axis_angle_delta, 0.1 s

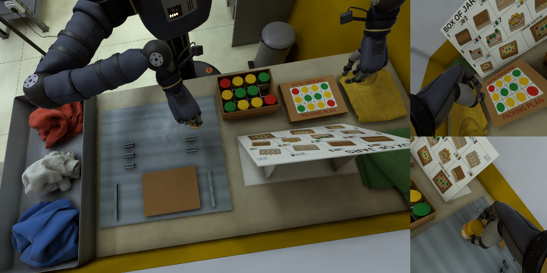R 491 -146 160, 3 0 -100, 100 5 3, 25, tips 15 19 124, 14 71 125, 6 45 62, -10 43 56, -22 41 51. L 614 378 154, 0 0 -100, -94 33 0, 4, tips 15 -33 124, 16 -60 125, 6 -44 74, -10 -40 66, -21 -39 59. Base. Camera 729 -193 733, -27 8 -96, 47 88 -6

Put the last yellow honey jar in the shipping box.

right position: 0.0 5.2 0.0; rotation: 0.10 0.06 0.99 1.8; gripper: 0.9; thumb: 0.1 1.4 -0.2; index: 0.3 -1.4 -0.3; middle: 0.0 -0.1 0.1; ring: 0.0 0.0 0.0; little: 0.0 0.0 0.0
left position: 0.0 0.0 0.0; rotation: -0.97 0.18 -0.15 0.1; gripper: 0.4; thumb: 0.0 0.0 0.0; index: 0.0 0.0 0.0; middle: 0.0 0.0 -0.1; ring: 0.0 0.0 0.0; little: 0.0 0.0 0.0
base: 0.0 0.0 0.0
